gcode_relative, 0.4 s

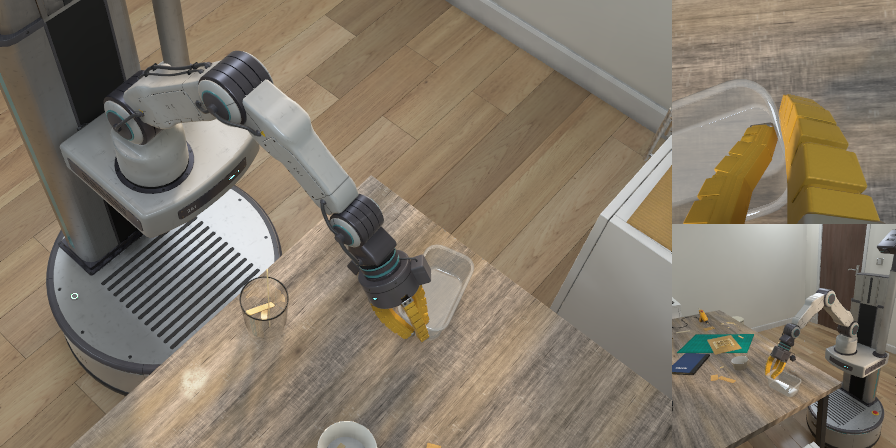R 682 39 41, 59 4 -81, 17 -98 8, 10. Camera 963 -541 1352, -34 41 -85, 74 67 4

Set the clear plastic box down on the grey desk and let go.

G91 G1 X0.8 Y-1.2 Z-2.4 A0.0 B0.0 C0.0 S1.4
